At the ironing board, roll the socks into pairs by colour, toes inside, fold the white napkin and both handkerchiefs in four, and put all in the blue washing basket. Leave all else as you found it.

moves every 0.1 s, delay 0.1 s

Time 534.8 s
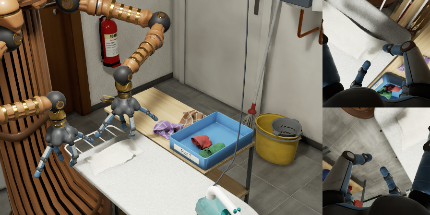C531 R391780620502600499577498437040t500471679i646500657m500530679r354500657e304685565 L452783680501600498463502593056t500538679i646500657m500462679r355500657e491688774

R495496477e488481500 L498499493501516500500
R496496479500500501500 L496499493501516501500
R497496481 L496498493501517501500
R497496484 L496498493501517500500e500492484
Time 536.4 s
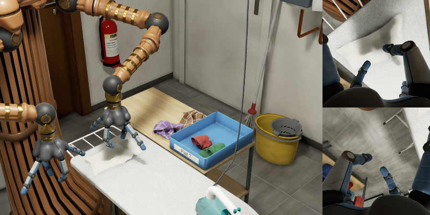C531 R387776593500600500578500437040t500471679i646500657m500530679r354500657e292670567 L440786663500600501563499578056t500538679i646500657m500462679r355500657e488681748

R500498498 L490503492500512500500
R500499499 L492502495500509500500
L495502498499505500500
L498500500499502500500
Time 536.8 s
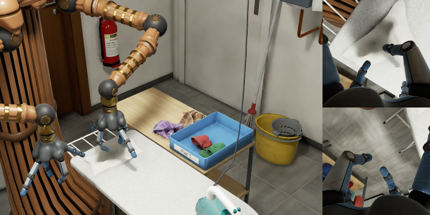C531 R387776591500600500577500437040t500471679i646500657m500530679r354500657e292669567 L437788659500600501575500566056t500538679i646500657m500462679r355500657e486681743

L499499501
hold
hold
L500502501
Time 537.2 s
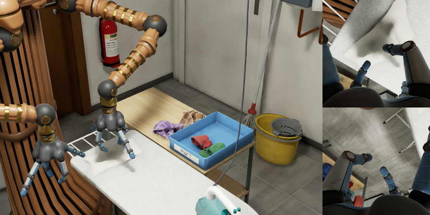C531 R387776592500600500578500437040t500471679i646500657m500530679r354500657e292669567 L436788659500600500576500565056t500538679i646500657m500462679r355500657e486681743

L500505502500501500500
L501509503500503500500
L502512503499504500500
L502514503499505501500
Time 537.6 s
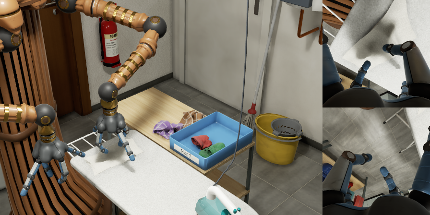C531 R387776592500600500577500437040t500471679i646500657m500530679r354500657e292669567 L437792660500600500578500562056t500538679i646500657m500462679r355500657e486683744

L501515502499504501500
L500515502499503501500e498507499
L499514502
L500510501
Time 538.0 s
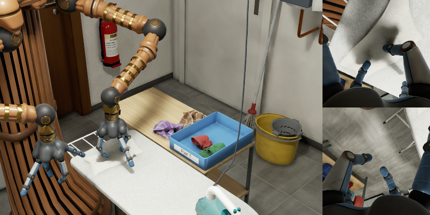C531 R387776592500600500578500437040t500471679i646500657m500530679r354500657e292670567 L437799660498600499581502558056t500538679i646500657m500462679r355500657e485687744

L500506501
hold
L499502501
hold
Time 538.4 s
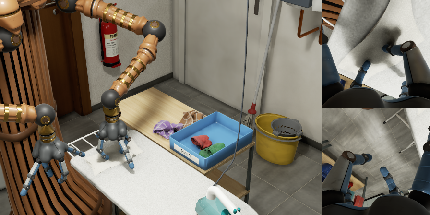C531 R387776592500600500578500437040t500471679i646500657m500530679r354500657e292670567 L438800660499600499581502558055t500537678i646500657m500462679r355500657e485688744

hold
Lt500496501m500505500
Lt500490501m500511500
Lt500489500m500512500
Lt500502500m500512500
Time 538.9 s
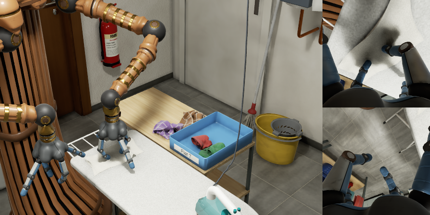C531 R387776592500600500578500437040t500471679i646500657m500530679r354500657e292670567 L438800660499600499581501558040t500529679i646500657m500470679r355500657e485687744

Lt500495498i499500501m500507497r500500501
Lt500486494i496500504m500519490r503500503
Lt500476489i493500506m500528482r507500506
Lt500479489i492500506m500526483r508500506
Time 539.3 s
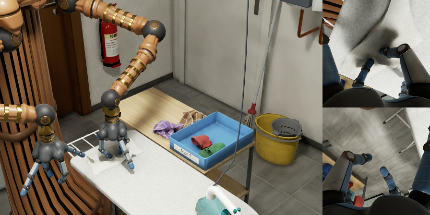C531 R387776592500600500577500437040t500471679i646500657m500530679r354500657e292670567 L437801660498600499581502558008t500516673i643500660m500488671r357500660e485688744

Li492500506m500516490r508500506
Lt500492496i492500506m500511494r508500506
Li492500505r508500505
Lt500489495i492500505m500513493r508500505
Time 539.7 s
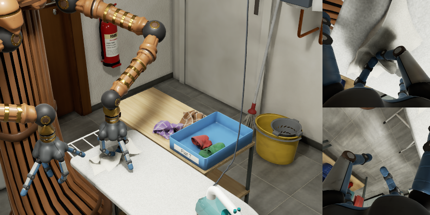C531 R387776592500600500578500437040t500471679i646500657m500530679r354500657e292669567 L437801660498600499581502558000t500513673i633500668m500494668r367500667e485688744

Lt500489495i492500505m500511496r508500505
Lt500492499i492500505m500505501r508500505
Lt500494499i491500505m500502502r508500505
Lt500495500i491500504m500500503r509500504
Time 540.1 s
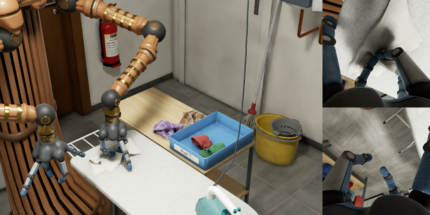C531 R387776592500600500578500437040t500471679i646500657m500530679r354500657e292670567 L437801660498600499581502558000t500513676i623500673m500494672r376500673e485688744

Lt500497500i492500504m500499503r508500504
Lt500498500i498500501m500498503r503500502
Lt500499500i504500498m500497503r496500498
Lt500501500i510500495m500497502r491500495
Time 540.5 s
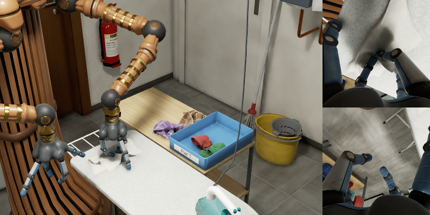C531 R387776592500600500578500437040t500471679i646500657m500530679r354500657e292670567 L437800660498600499581502558001t500511677i618500676m500491675r381500676e485688744

Lt500501501i512500493m500497502r488500493
Lt500502501i512500493r488500493
Li511500493m500498501r489500493
Li509500494m500498501r491500494
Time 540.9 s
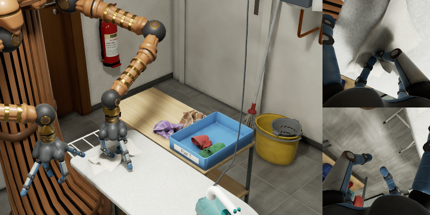C531 R387776592500600500578500437040t500471679i646500657m500530679r354500657e292670567 L438800660498600499581502558003t500511677i632500668m500489677r368500668e485688744

Li507500495r493500495
Li506500496m500498501r494500496
Lt500503502m500497502
Lt500511503i504500497m500490503r497500497
Lt500523503i504500497m500477502r496500497
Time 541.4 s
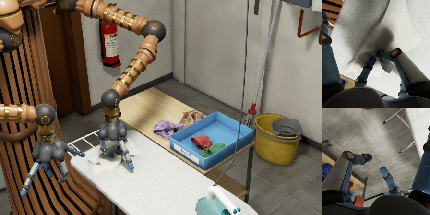C531 R387776592500600500578500437040t500471679i646500657m500530679r354500657e292670567 L437800660498600499581502558004t500511677i641500662m500488677r359500662e485688744

Lt500528502i505500496m500472501r495500496
Lt500523501m500473501
R500499501 Lt500523501m500479500
Lt500519502m500485500
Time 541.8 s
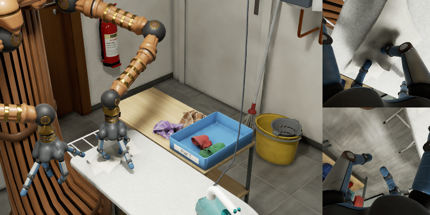C531 R387776592500600500577500437040t500471679i646500657m500530679r354500657e292670567 L437800660498600499581502558054t500535677i646500658m500461678r354500658e485688744

Lt500516502m500489500
Lt500507502m500498500
Lt500492499i497500502m500516496r502500502
Lt500480495i494500505m500531490r506500505
